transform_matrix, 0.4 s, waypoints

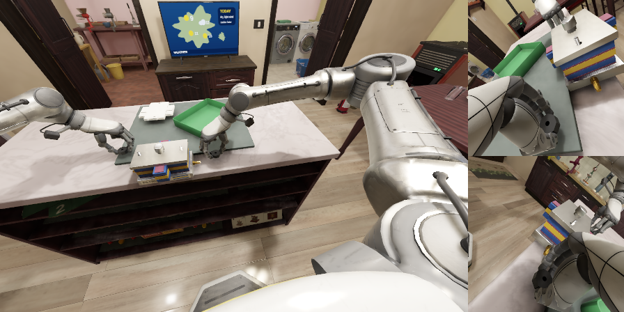R 570 -97 35, 0 0 -100, -3 100 0, 25, tips 15 29 134, 26 72 136, 6 69 135, -11 46 60. L 693 246 45, 0 0 -100, -21 98 0, 25, tips 15 -28 134, 25 -71 136, 6 -68 135, -11 -47 60. Base. Head -19 46. Camera 132 -26 468, 66 -22 -72, -32 -95 0
right matrix: -1.000 -0.028 0.002 0.570 -0.028 1.000 0.000 -0.097 -0.002 0.000 -1.000 0.035; gripper: 0.025; thumb: 0.015 0.029 0.134; index: 0.026 0.072 0.136; middle: 0.006 0.069 0.135; ring: -0.011 0.046 0.060
left matrix: -0.978 -0.208 0.003 0.693 -0.208 0.978 -0.004 0.246 -0.003 -0.005 -1.000 0.045; gripper: 0.025; thumb: 0.015 -0.028 0.134; index: 0.025 -0.071 0.136; middle: 0.006 -0.068 0.135; ring: -0.011 -0.047 0.060
base: 0.000 0.000 0.000
head: -0.325 0.798

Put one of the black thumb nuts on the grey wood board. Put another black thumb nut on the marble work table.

right matrix: -0.999 -0.031 0.006 0.571 -0.031 1.000 0.001 -0.096 -0.006 0.001 -1.000 0.016; gripper: 0.010; thumb: 0.016 0.048 0.128; index: 0.024 0.060 0.132; middle: 0.006 0.062 0.132
left matrix: -0.978 -0.208 0.006 0.694 -0.208 0.978 -0.006 0.245 -0.004 -0.007 -1.000 0.026; gripper: 0.011; thumb: 0.013 -0.043 0.130; index: 0.024 -0.062 0.133; middle: 0.006 -0.063 0.133; ring: -0.011 -0.046 0.060
head: -0.324 0.798
